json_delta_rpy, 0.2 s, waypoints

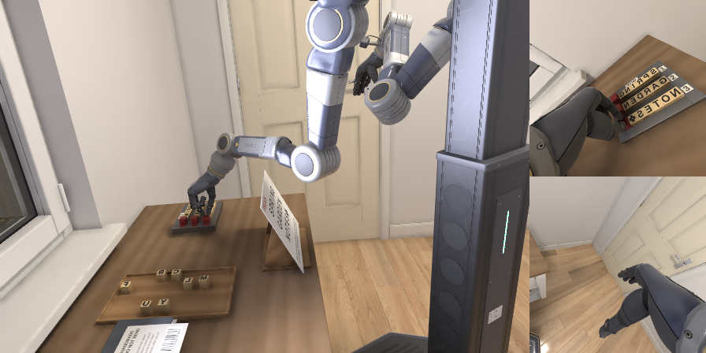R 423 -165 335, 0 0 -100, 100 0 0, 96, tips 15 -12 123, 21 106 124, 4 106 125, -13 107 122, -28 104 102. L 488 437 57, 0 0 -100, -48 -88 0, 0, tips 15 -38 124, 16 -57 126, 7 -43 74, -9 -40 66, -22 -39 59. Base. Camera -587 724 550, 85 -40 -34, -46 -88 -10

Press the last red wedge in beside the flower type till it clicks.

{"right": {"position": {"x": -0.5, "y": -0.1, "z": 0.1}, "rotation": {"roll": 0.1, "pitch": -0.1, "yaw": 0.0}}, "left": {"position": {"x": -0.6, "y": -0.2, "z": 1.4}, "rotation": {"roll": 0.1, "pitch": 0.0, "yaw": 0.0}, "thumb": {"thumb_x": 0.2, "thumb_y": 0.1, "thumb_z": 0.0}, "index": {"index_x": 0.0, "index_y": 1.1, "index_z": 0.0}, "middle": {"middle_x": 0.0, "middle_y": 0.0, "middle_z": 0.1}, "ring": {"ring_x": 0.0, "ring_y": 0.0, "ring_z": -0.1}, "little": {"little_x": 0.1, "little_y": 0.0, "little_z": 0.0}}, "base": {"forward": -0.1, "left": -0.1, "turn_left": 0.0}}
